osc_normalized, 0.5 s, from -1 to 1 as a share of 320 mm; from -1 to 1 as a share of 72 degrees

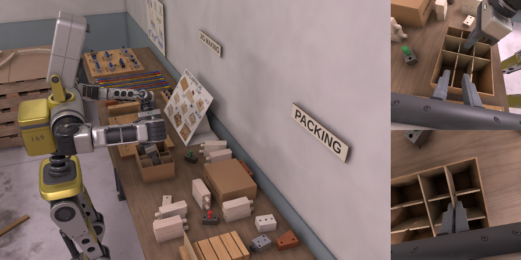R 394 5 81, 26 -1 -97, -3 -100 0, 2. L 422 145 134, 1 -74 -67, -100 1 -3, 25. Base. Camera 110 -1416 1136, 27 81 -53, 95 -32 0

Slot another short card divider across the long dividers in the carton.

[0.000, 0.000, -0.026, -0.001, -0.001, 0.003, 0.56, 0.000, 0.000, 0.000, 0.000, 0.000, 0.000, 0.55, 0.000, 0.000, 0.000]
